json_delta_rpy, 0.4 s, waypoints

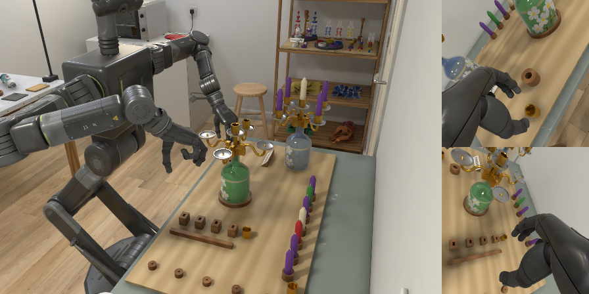R 399 -282 1054, 0 -1 -100, 64 77 0, 64, tips 15 7 125, 24 86 126, 6 86 126, -10 41 66, -21 39 60. L 313 245 861, -1 0 -100, -87 50 1, 45, tips 15 -17 124, 23 -77 126, 6 -77 125, -10 -41 66, -22 -39 59. Base. Camera 805 -1046 1571, -32 82 -48, 93 36 -2

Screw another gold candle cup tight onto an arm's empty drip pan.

{"right": {"position": {"x": 0.3, "y": 0.2, "z": -0.1}, "rotation": {"roll": 0.3, "pitch": -0.2, "yaw": -0.5}, "thumb": {"thumb_x": 0.1, "thumb_y": 0.3, "thumb_z": -0.1}, "index": {"index_x": 0.0, "index_y": 0.2, "index_z": 0.0}, "middle": {"middle_x": 0.0, "middle_y": 0.2, "middle_z": 0.0}, "ring": {"ring_x": 0.0, "ring_y": 0.1, "ring_z": -0.5}, "little": {"little_x": 0.2, "little_y": -0.1, "little_z": 0.0}}, "left": {"position": {"x": 1.2, "y": 0.8, "z": -31.1}, "rotation": {"roll": -0.2, "pitch": -0.5, "yaw": 8.9}, "thumb": {"thumb_x": 0.1, "thumb_y": 0.3, "thumb_z": 0.0}, "index": {"index_x": -0.1, "index_y": 0.2, "index_z": 0.0}, "middle": {"middle_x": 0.0, "middle_y": 0.2, "middle_z": 0.0}, "ring": {"ring_x": 0.0, "ring_y": 0.0, "ring_z": 0.2}, "little": {"little_x": 0.3, "little_y": 0.0, "little_z": -0.4}}, "base": {"forward": 0.0, "left": 0.7, "turn_left": 0.0}}
